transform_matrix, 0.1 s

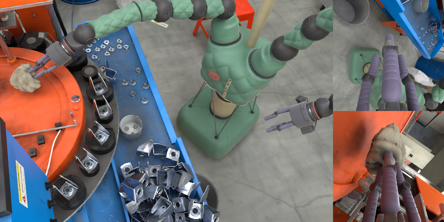R 939 -399 1020, 90 -21 -39, 39 79 46, 21. L 443 370 1012, 43 -50 -75, 56 -50 66, 42. Camera 1125 430 1940, -40 -33 -85, -71 70 6
right matrix: -0.212 0.392 0.895 0.939 0.568 0.795 -0.214 -0.399 -0.795 0.463 -0.391 1.020; gripper: 0.021
left matrix: 0.706 0.563 0.429 0.443 0.705 -0.504 -0.500 0.370 -0.066 0.655 -0.753 1.012; gripper: 0.042

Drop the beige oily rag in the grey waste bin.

right matrix: -0.213 0.393 0.895 0.939 0.568 0.795 -0.214 -0.399 -0.795 0.462 -0.392 1.023; gripper: 0.011
left matrix: 0.706 0.563 0.429 0.444 0.705 -0.503 -0.500 0.370 -0.066 0.655 -0.752 1.011
